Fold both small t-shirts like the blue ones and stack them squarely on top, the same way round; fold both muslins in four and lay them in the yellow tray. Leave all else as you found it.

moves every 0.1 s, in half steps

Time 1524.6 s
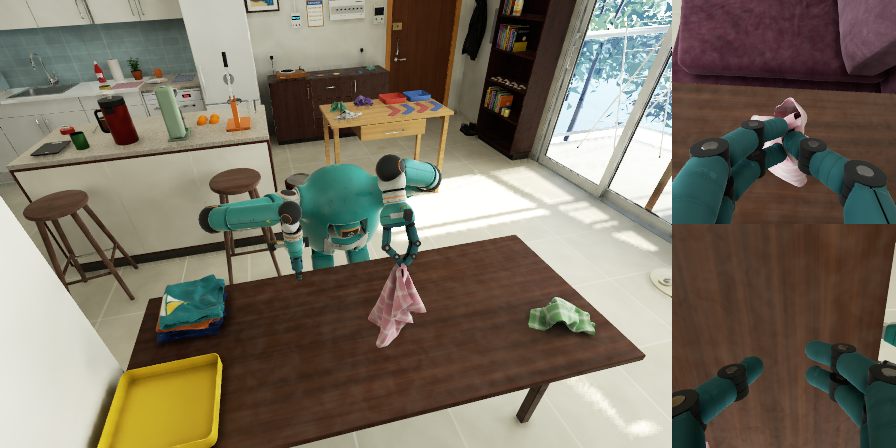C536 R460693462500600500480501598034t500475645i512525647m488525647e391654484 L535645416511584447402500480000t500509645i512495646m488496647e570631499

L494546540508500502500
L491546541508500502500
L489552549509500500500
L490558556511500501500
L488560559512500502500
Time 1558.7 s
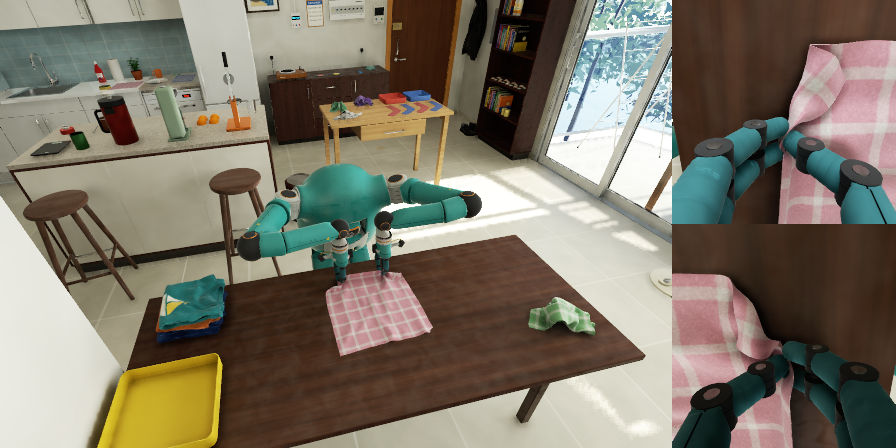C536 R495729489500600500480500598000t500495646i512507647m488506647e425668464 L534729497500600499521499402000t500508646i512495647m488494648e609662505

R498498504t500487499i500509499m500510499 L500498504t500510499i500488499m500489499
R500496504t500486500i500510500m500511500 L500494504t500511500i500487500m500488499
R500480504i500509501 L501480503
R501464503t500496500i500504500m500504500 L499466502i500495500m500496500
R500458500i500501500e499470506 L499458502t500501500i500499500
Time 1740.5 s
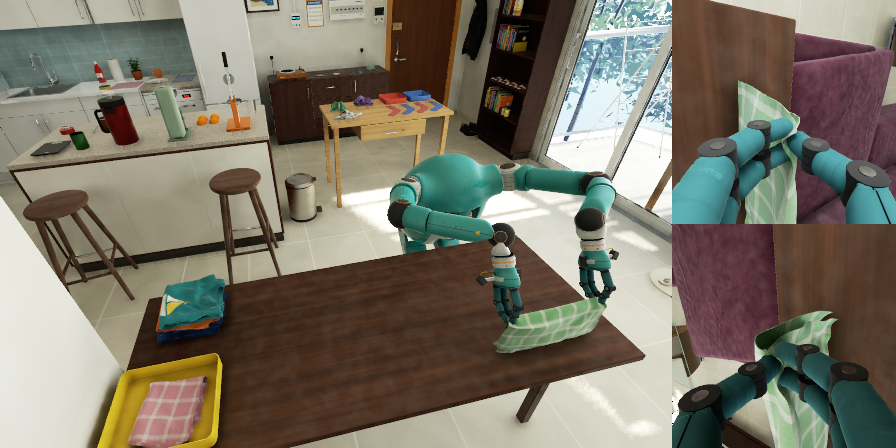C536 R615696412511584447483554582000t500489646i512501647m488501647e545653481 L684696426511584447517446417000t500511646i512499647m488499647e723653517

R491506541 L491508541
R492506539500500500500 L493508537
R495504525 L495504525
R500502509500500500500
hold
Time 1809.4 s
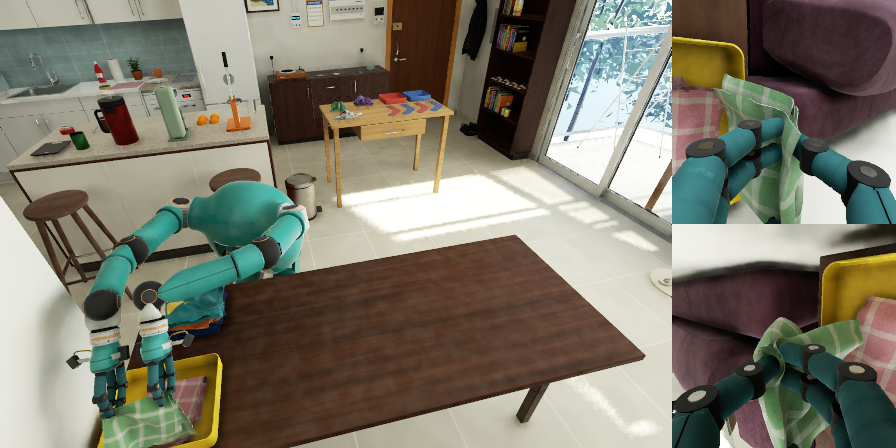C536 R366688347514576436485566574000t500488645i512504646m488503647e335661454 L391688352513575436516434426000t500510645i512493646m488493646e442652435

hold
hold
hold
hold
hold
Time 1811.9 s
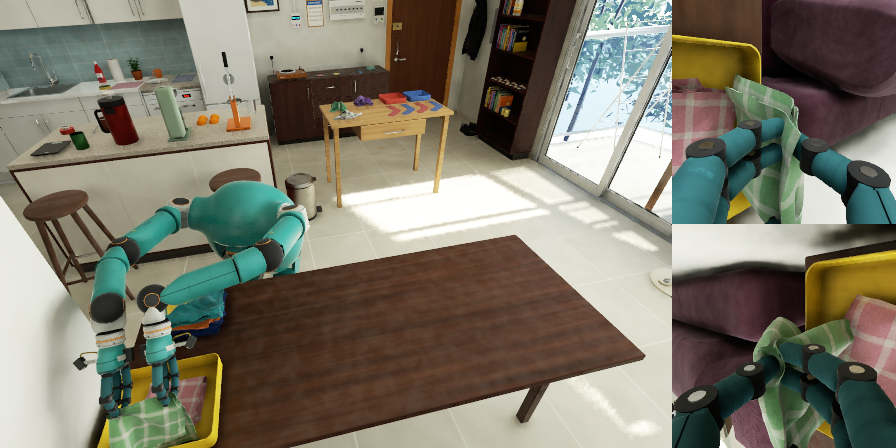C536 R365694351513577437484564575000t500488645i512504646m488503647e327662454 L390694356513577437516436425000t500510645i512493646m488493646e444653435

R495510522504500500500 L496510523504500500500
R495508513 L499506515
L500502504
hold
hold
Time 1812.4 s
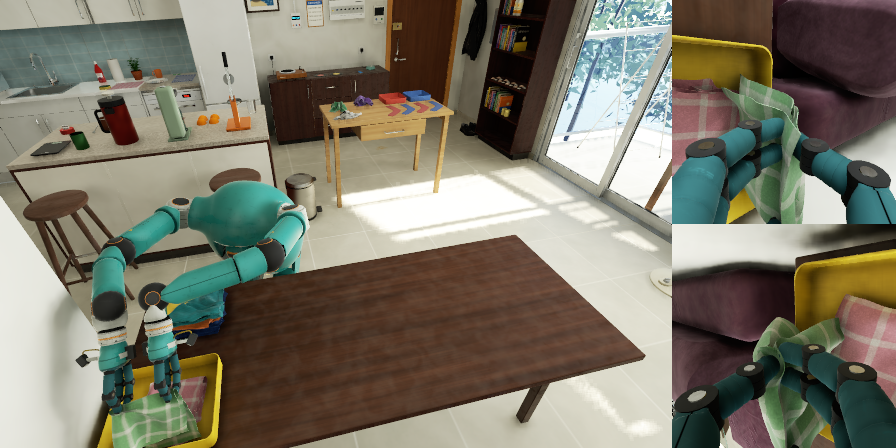C536 R364695354513578438484563576000t500488645i512504646m488503647e323662455 L389695359513578438516437424000t500510645i512493646m488493646e445653435

hold
R500500500
hold
hold
hold
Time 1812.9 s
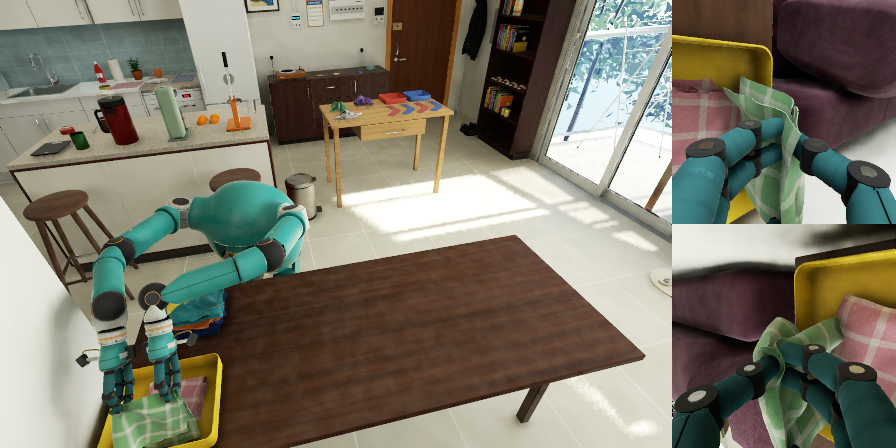C536 R364695354513578438484563576000t500488645i512504646m488503647e323662455 L389695359513578438516437424000t500510645i512493646m488493646e445653435

hold
hold
hold
hold
R498506512504500502500 L499504511502500501500
R495510522505500503500 L496508523505500503500
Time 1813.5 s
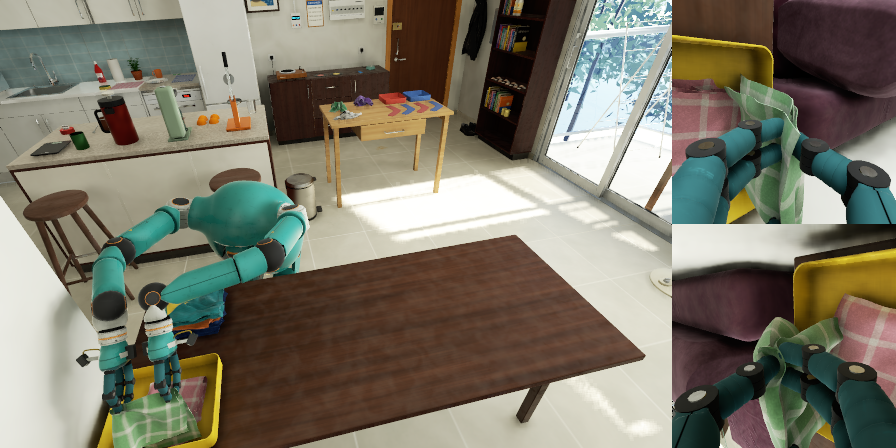C536 R364695355513578439484562577000t500488645i512504646m488503647e322662455 L389695360513578439516437424000t500510645i512493646m488493646e446653435

R493512526506500501500 L494510527506500501500
R493512526506500501500 L494512527506500501500
R494514527506500501500 L494514527506500501500
R495512525506500501500 L495510525506500501500
R496506516 L498506517
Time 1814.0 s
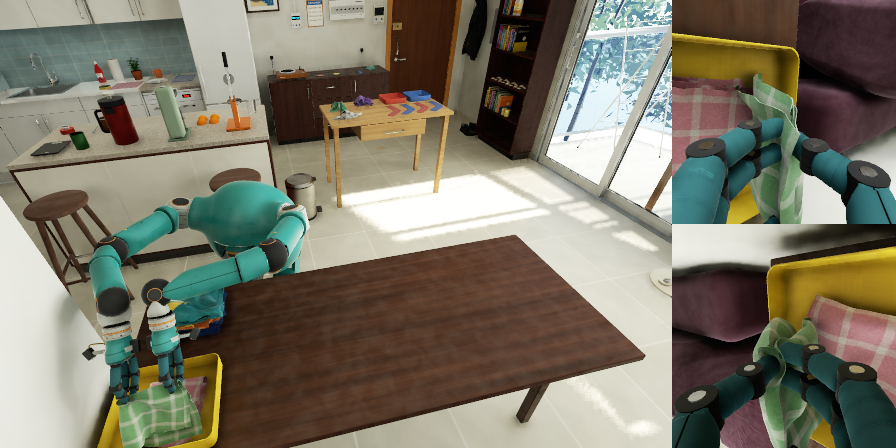C536 R363699362512581443483558580000t500488645i512504646m488503647e315662457 L388698367512581443517442420000t500510645i512493646m488493646e447653434

hold
hold
hold
hold
L500500500
hold
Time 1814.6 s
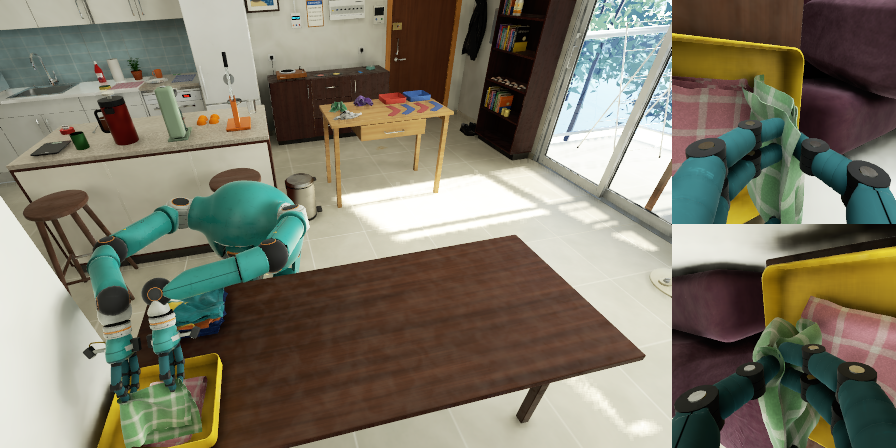C536 R363699362512582444483558580000t500488645i512504646m488503647e315662457 L387699367512582444517443420000t500510645i512493646m488493646e448653434

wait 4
R498508508504500500500 L497508510504500500500
R495516518508500502500 L497516519508500502500
R495520522510502503500 L495518522508500502500
R495520522511502501500 L497518521508500502500
R495520522509500500500 L496518523510500503500
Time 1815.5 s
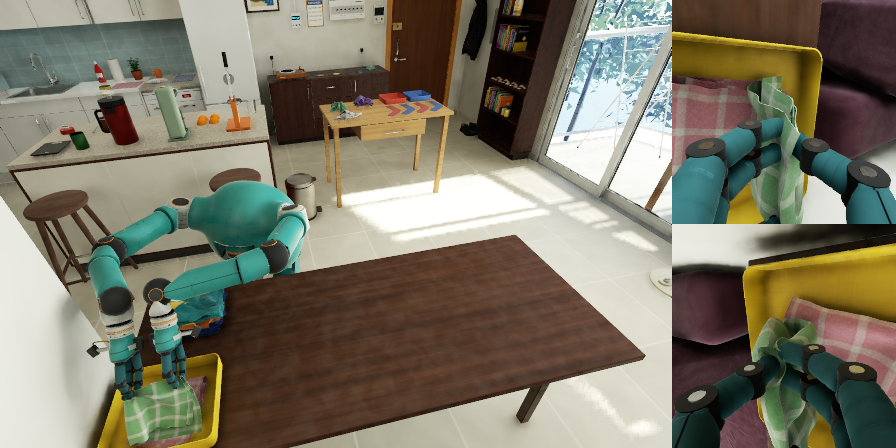C536 R362703367510585449483552584000t500488645i512504646m488503647e313663457 L387703372511585449517447417000t500509645i512493646m488493646e448654434

R495520522508500502500 L496520520510500503500
R496522520510500503500 L496520520511500501500
R497524519512500502500 L497524521511500501500
R497524519511500501500 L497524519511500501500
R496524520511500501500 L497526519511500501500
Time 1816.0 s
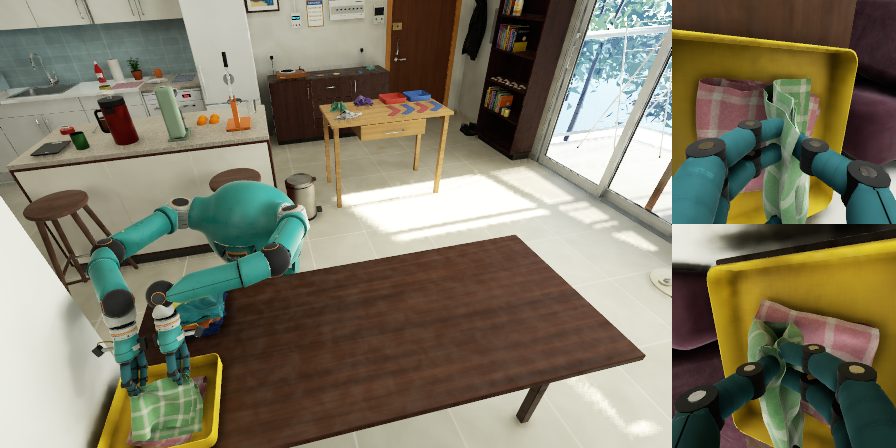C536 R361709372509590457482544588000t500488645i512504646m488503647e311665457 L385709378509590457518456412000t500509645i512493646m488493646e449657433

R494526519512500502500 L496524520511500504500e501504498
R495524518510500503500e501498498 L497522519510500503500
R499514511506500501500 L499512511506500501500
R498502504 L500504504
hold
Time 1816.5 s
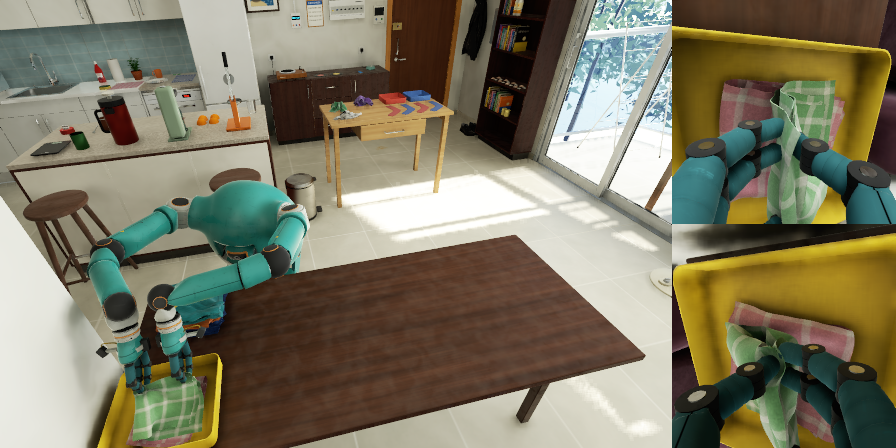C536 R360713376508593463481538591000t500488645i512504646m488503647e311665458 L385713381508593463519462409000t500509645i512493646m488493646e449658433

hold
hold
R500508504504500502500 L500508504504500502500
R497516510506500501500 L499516511506500501500
R498522512508500502500 L498522512506500501500
R496520511508500502500 L498520512508500502500
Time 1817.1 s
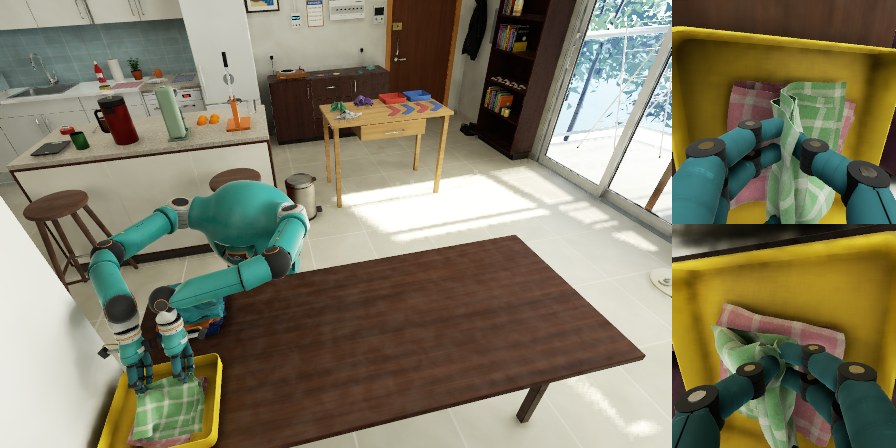C536 R359716378507594467480534592000t500488645i512504646m488503647e311666457 L384716383507594466519466408000t500509645i512493646m488493646e449659433

R498520512508500502500 L498520512508500502500
R498520512506502501500 L498518512506500501500
R498518512 L498518512
R496514511500500500500 L498514512
R498512512 L498512512
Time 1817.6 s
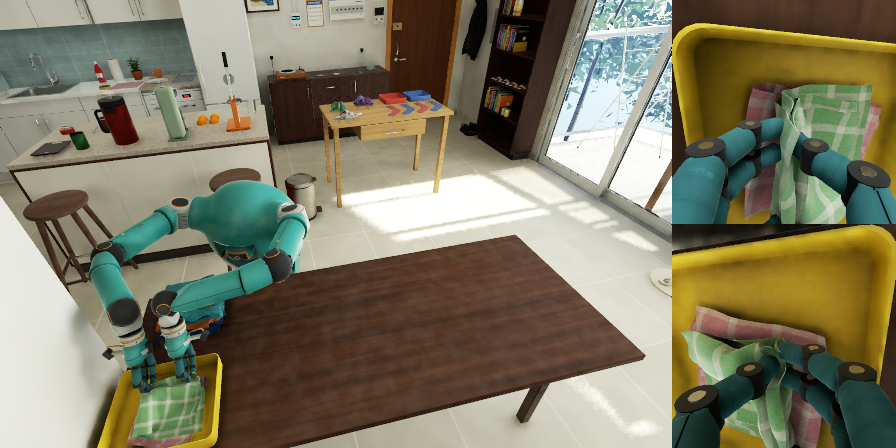C536 R359721381506595471481530593000t500488645i512504646m488503647e310668458 L383721387506595471519470407000t500509645i512493646m488493646e450662432

R498512512498500499500 L499510511498500499500
L501508507
hold
R500500500 L500500500
hold
hold
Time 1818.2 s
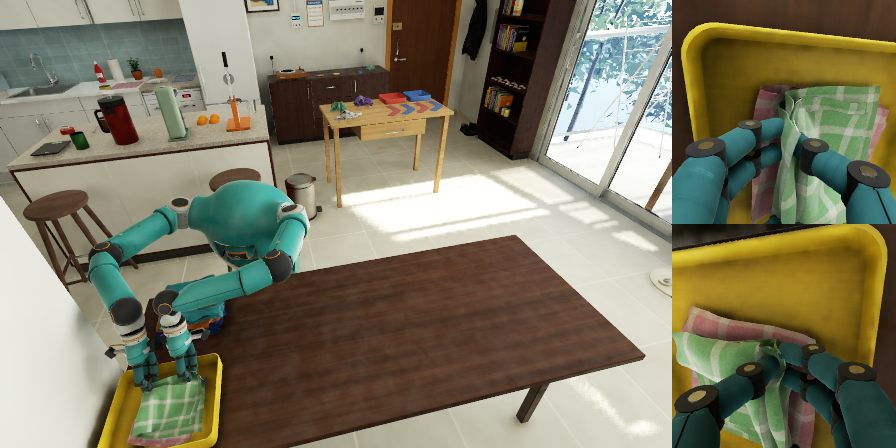C536 R358723383507595470481531593000t500488645i512504646m488503647e307669458 L383723388506595470519469407000t500509645i512493646m488493646e450662432

R496502500 L499500502
R491502500 L500502504
R488502500 L500502504
R488502500 L501502503
hold
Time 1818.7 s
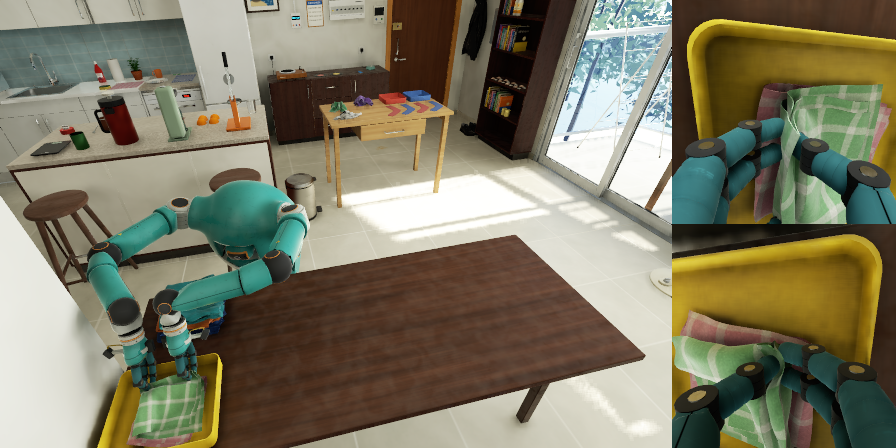C536 R357723383507595470481531593000t500488645i512504646m488503647e306669459 L383723389506595470519469407000t500509645i512493646m488493646e450662432

hold
R496500500
hold
Lm500509496
R496500498501500503500t500507496i500498498m500496497 L504500500503498499500t500495497i500503498m500503498
R496498498504500502500t500496499i500510500m500510499 L504498500504498500500t500506500i500492500m500492500
R496498498504502502500t500489500i500518501m500518500 L504498500504500500500t500514501i500485500m500485500
R498496499504502502500t500487501i500519501m500520501 L503498499504500502500t500515502i500484501m500485501
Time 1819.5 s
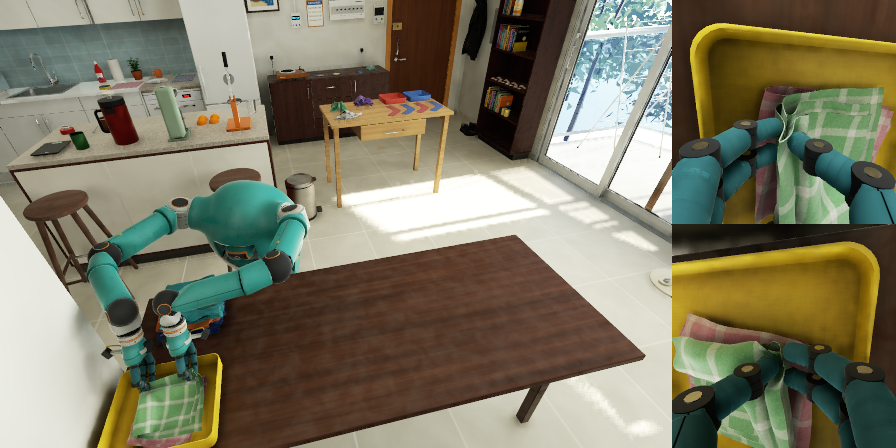C536 R356723383506596472481529594008t500485644i512511646m488509646e307669459 L383723389506596472520471406010t500514645i512488646m488487646e450662432

R501496498506500501500i500513501 L499496497504500502500t500511501i500489501
R501496498i500506500m500507500 L499496497504500500500t500504500
R501496498504500500500t500499500m500502500 L500496500506500501500m500499500
R502494501506500501500 L499494502
R502494501 L500494500504500502500
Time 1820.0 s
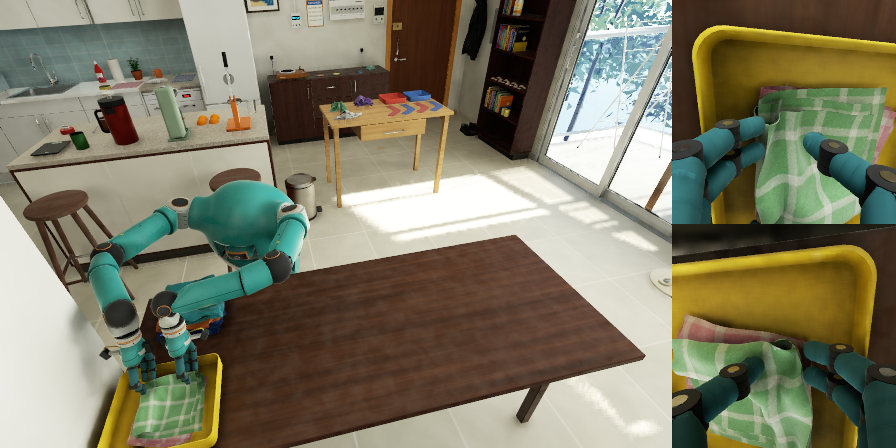C536 R356722383505597476480524595031t500476645i512523646m488523647e310669457 L383722389505597476520475405030t500524645i512477647m488477647e450662432

R500494500504500502500 L500494500504502500500
R497494501504500502500 L500496500506500501500
R500496500504500500500 L500496500
R502498501 L500498500502500501500
R502498501502500501500
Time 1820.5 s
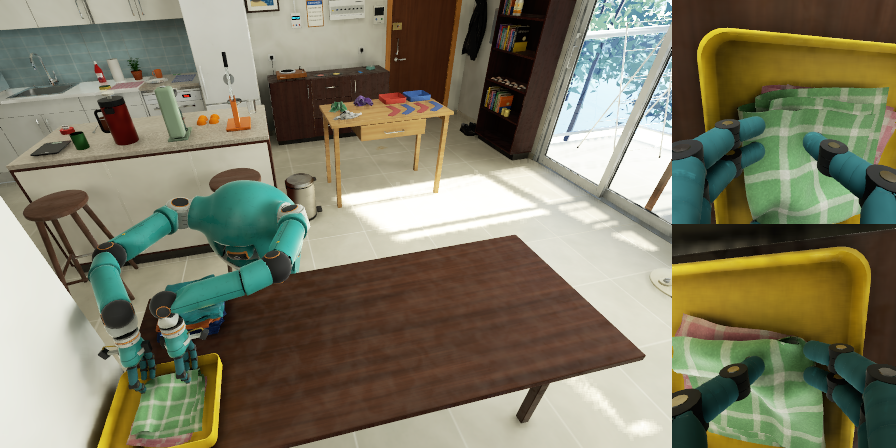C536 R356720383505598480480521596031t500476645i512523646m488523647e312668457 L383720389504598479520479404030t500524645i512477647m488477647e449662432

hold
hold
R497482501 L499480502
R497462501 L501460503
R499450502 L501450503
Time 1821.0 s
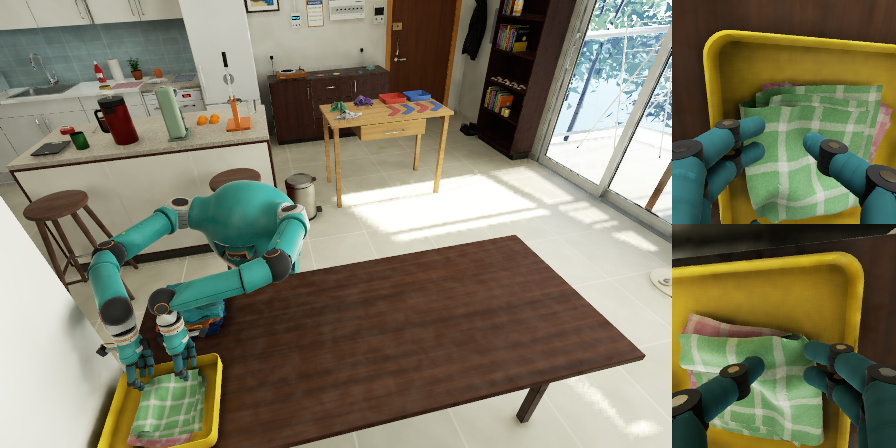C536 R356716383504598480480521596031t500476645i512523646m488523647e312666457 L383716389504598479520479404030t500524645i512477647m488477647e449660432

R498450504 L503452504
R496446507498500499500e492468510 L502446508498500499500e501488503
R493442512494500499500e483464514 L505440516496500498500e507468508
R494438515494500499500 L507440520495500497500
R493438517494500499500 L506436519494500499500
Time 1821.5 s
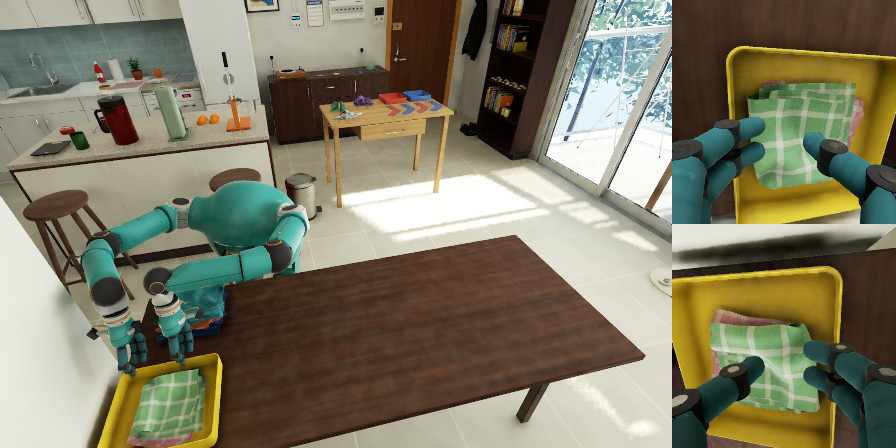C536 R355701386505597477480524595031t500476645i512523646m488523647e310658459 L384701392505597477520476405030t500524645i512477647m488477647e450653434

R493438517494500499500 L506440519494500499500
R494444515496500498500 L506444517494500499500
R497464510498500499500 L503464511
hold
R498500499500500500500
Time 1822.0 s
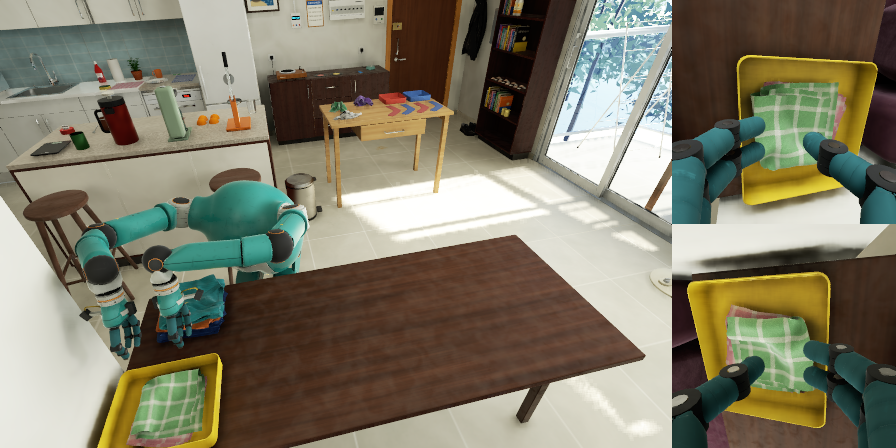C536 R354690389505596473480527594031t500476645i512523646m488523647e307653462 L385690396505596473520472406030t500524645i512477647m488477647e452647436

hold
R502502496498500499500
R508514477494500499500
R516528454489500499500
R517534443486500497500
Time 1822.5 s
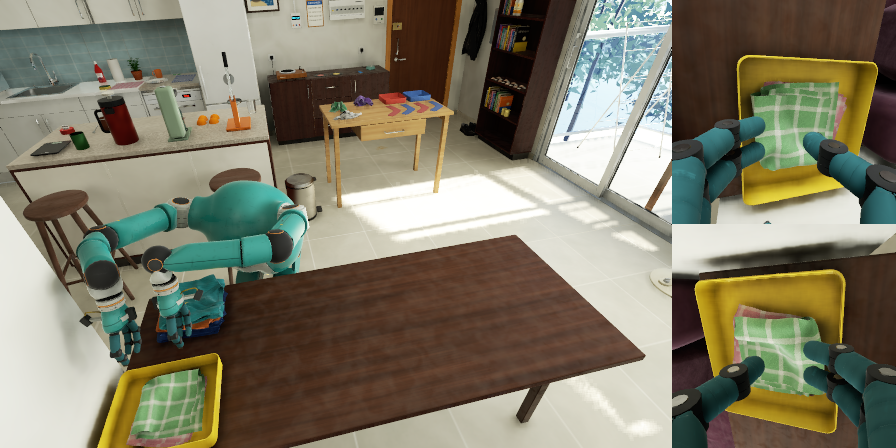C536 R355693384506595469480531593031t500476645i512523646m488523647e309655460 L385690396505596473520472406030t500524645i512477647m488477647e452647436

R517532443483500498500e521518487
R517532443483500498500e527514485
R519532444485500499500e532522483
R517534443486500497500e531524485
R519532444484500496500e531526485 Le498500499
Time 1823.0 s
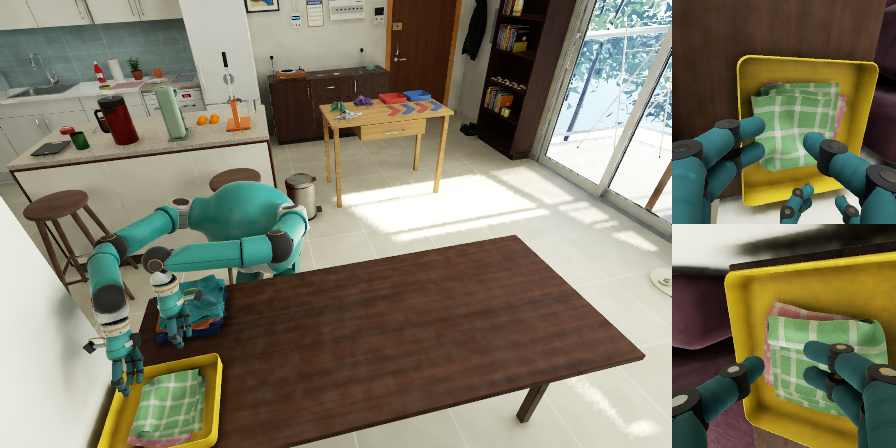C536 R360702368509590457482544588031t500476645i512523646m488523647e317661456 L385690395506596473519473406030t500524645i512477647m488477647e452647436

R517528443483500498500
R517534448485500499500
R510530462
R501528482496500500500
R496526491
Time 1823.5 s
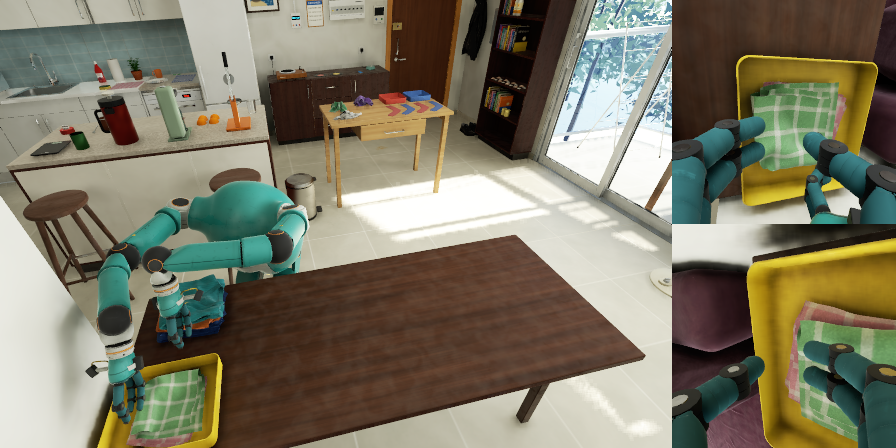C536 R364710357510585448483553583031t500476645i512523646m488523647e325668454 L385690395505596473520473406030t500524645i512477647m488477647e452647436

R495526493
R498516495
hold
R500500500
hold
hold
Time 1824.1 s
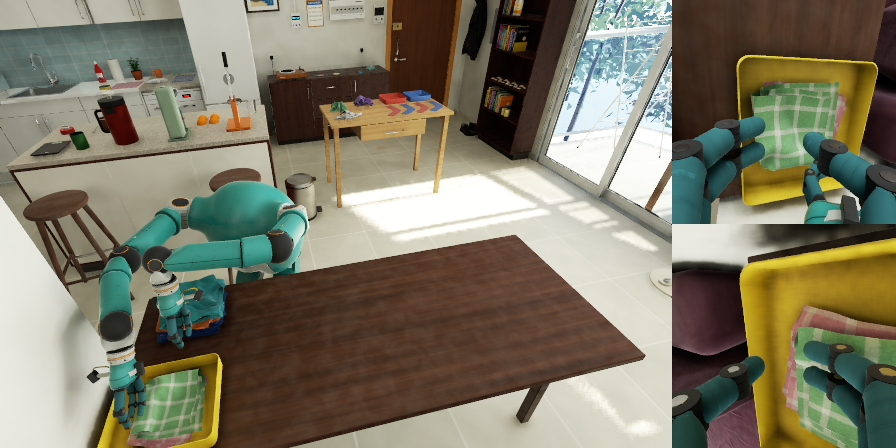C536 R363713356510585448483553583031t500476645i512523646m488523647e325670453 L385690395505596473520473406030t500524645i512477647m488477647e452647436

hold
R498506499
R498514499
R497520501
R497520501
R494518499
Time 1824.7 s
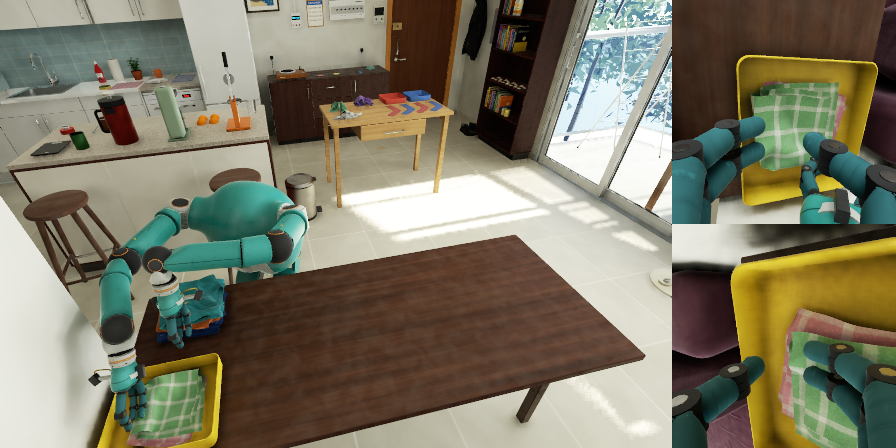C536 R362717356510585448483553583031t500476645i512523646m488523647e324672453 L385690395505596473520473406030t500524645i512477647m488477647e452647436

R490518497
R488518498
R488516498
R489514499
R489512499
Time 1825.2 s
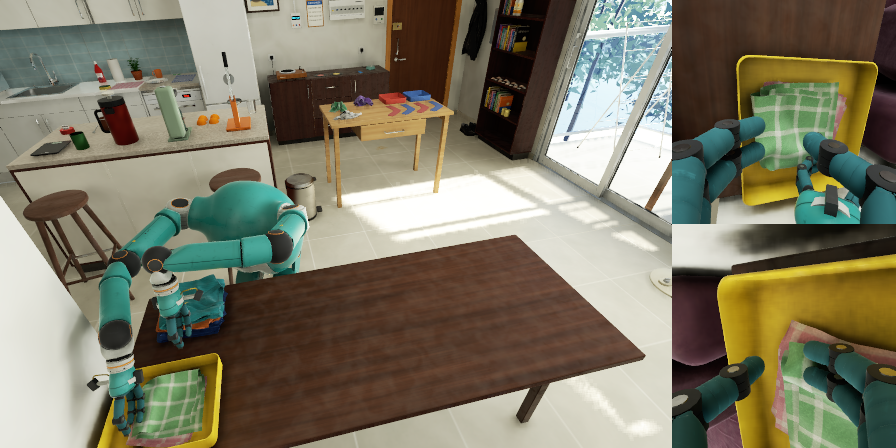C536 R360721355510585448483553583031t500476645i512523646m488523647e323674453 L385690395505596473520473406030t500524645i512477647m488477647e452647436

R490510497
R490508497
R494506499
hold
hold
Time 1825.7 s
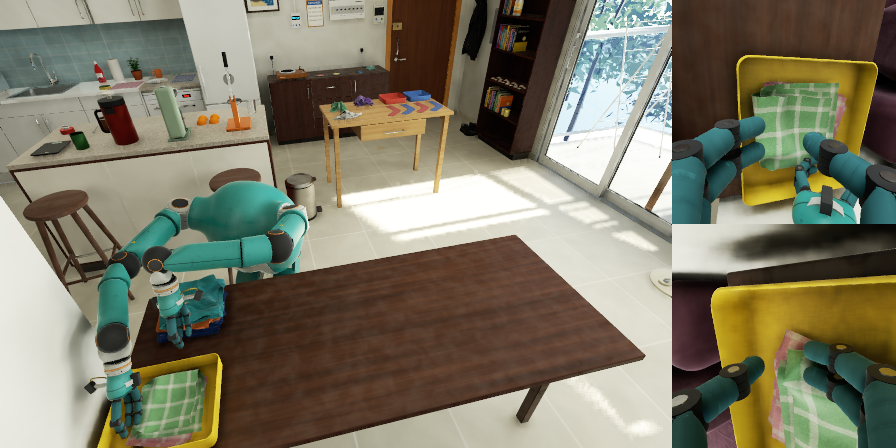C536 R358723354510585448483553583031t500476645i512523646m488523647e322675453 L385690395505596473520473406030t500524645i512477647m488477647e452647436

hold
R496502500
R492504498
R492504498
R492504498
hold
